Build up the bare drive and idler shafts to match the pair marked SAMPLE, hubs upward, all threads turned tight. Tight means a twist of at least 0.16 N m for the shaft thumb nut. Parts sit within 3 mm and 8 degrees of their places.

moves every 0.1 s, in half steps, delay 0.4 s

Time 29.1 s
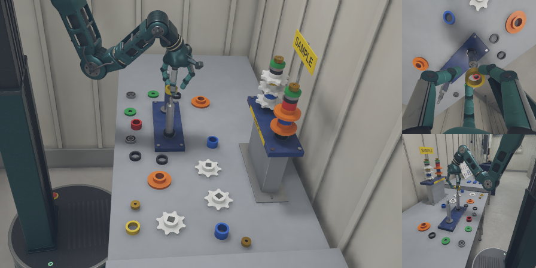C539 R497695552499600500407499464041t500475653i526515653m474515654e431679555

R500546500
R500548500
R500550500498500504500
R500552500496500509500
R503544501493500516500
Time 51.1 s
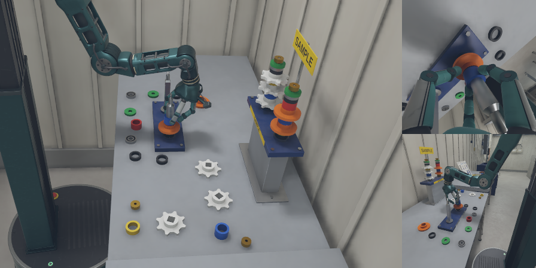C539 R498728552463592486415460467041t500474652i526515653m473515654e439676558

R499466498504500491500t500496500i502501500m498501500
R497460499508500482500t500491500i507504500m494504499
R497460499511500472500t500487500i509505500m492505499
R496462498513500467500i507504499m494503499
R495464499513500467500
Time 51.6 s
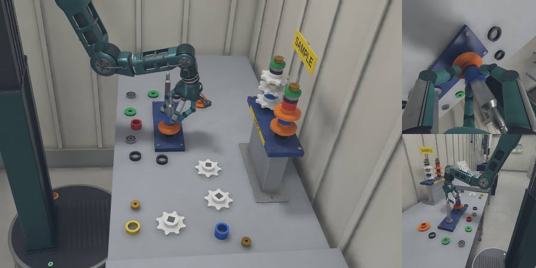C539 R498723552467594488413465466048t500470652i528516653m470517654e437677557

R495460499512500470500
R497452499510500473500
R501436502507500484500
R506426506
R522446522501494502500
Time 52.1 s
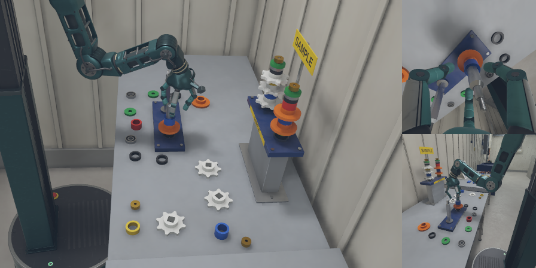C539 R497713552496600498407495464067t500458652i536521652m464521653e425681556

R535480540499488503500
R541514562498486501500
R541536580500484500500
R539546589500484500500
R534550589502484499500
